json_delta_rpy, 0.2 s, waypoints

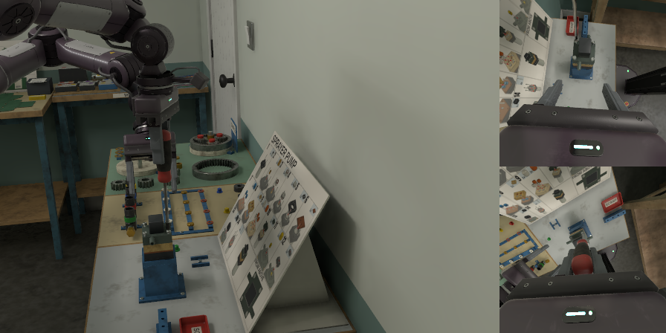R 484 33 303, 0 -1 -100, -30 -95 1, 29. L 453 159 187, 3 -57 -82, -100 -6 1, 78. Base. Camera 539 -1042 646, 10 94 -33, 99 -11 -3

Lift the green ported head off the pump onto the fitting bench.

{"right": {"position": {"x": -0.1, "y": 0.0, "z": -0.2}, "rotation": {"roll": 0.1, "pitch": -0.4, "yaw": -28.5}, "grip": 0.00}, "left": {"position": {"x": 0.1, "y": 0.1, "z": 0.1}}, "base": {"forward": 0.0, "left": 0.1, "turn_left": 0.0}}
